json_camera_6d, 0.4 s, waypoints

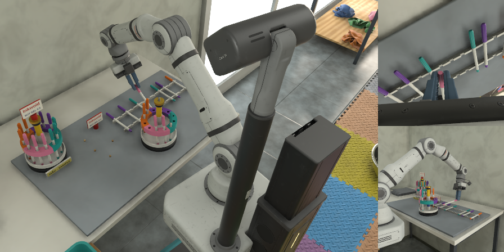R -216 -163 1479, 31 76 57, 84 -50 21, 9. Base. Camera 1033, 6 -71 -70
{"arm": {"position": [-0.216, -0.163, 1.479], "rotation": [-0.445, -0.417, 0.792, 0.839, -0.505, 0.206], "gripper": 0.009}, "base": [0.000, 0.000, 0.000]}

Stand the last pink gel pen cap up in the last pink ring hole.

{"arm": {"position": [-0.230, -0.161, 1.401], "rotation": [-0.114, -0.709, 0.696, 0.917, -0.345, -0.201], "gripper": 0.007}, "base": [0.000, 0.000, 0.000]}
